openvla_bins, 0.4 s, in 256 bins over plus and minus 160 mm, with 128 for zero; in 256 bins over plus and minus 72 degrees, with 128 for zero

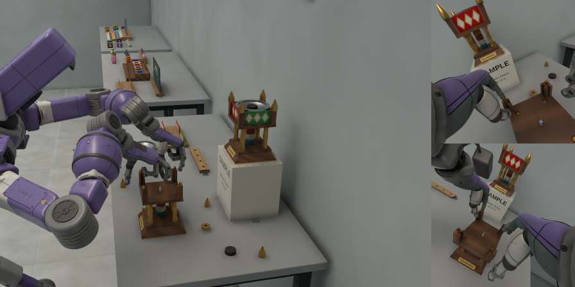R -204 103 1328, -4 85 52, 96 -11 26, 94, tips 15 -7 124, 23 100 126, 6 104 125, -10 40 66. L -136 79 1469, 6 98 21, -96 11 -25, 14, tips 15 -26 124, 15 -68 126, 6 -43 74, -10 -41 66. Base. Camera 833, 2 -92 -40

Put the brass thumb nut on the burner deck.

175 154 120 130 108 120 146 128 142 128 128 116 128 128 115 128 128 128 128 118 106 138 110 130 124 10 128 125 128 129 134 128 128 128 128 128 128 128 128 128 128
